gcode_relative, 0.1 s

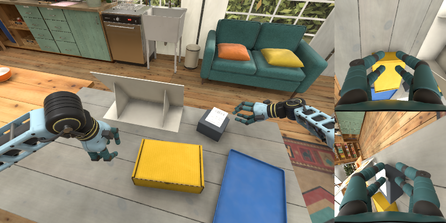R 596 -392 868, 52 59 -61, -41 -46 -79, 21, tips 19 -19 131, 19 19 131, -19 19 131, -19 -18 131. L 403 169 961, 20 -13 -97, 96 -14 22, 22, tips 19 19 131, 19 -19 131, -19 -19 131, -19 19 131. Base. Head -6 46. Camera 134 17 1394, 69 -8 -72, -10 -99 2

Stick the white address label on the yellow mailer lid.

T1 G91 G1 X7.6 Y8.5 Z-2.4 A0.0 B0.0 C0.0 S22.0
T2 G91 G1 X0.0 Y0.0 Z0.0 A0.0 B0.0 C0.0 S21.5
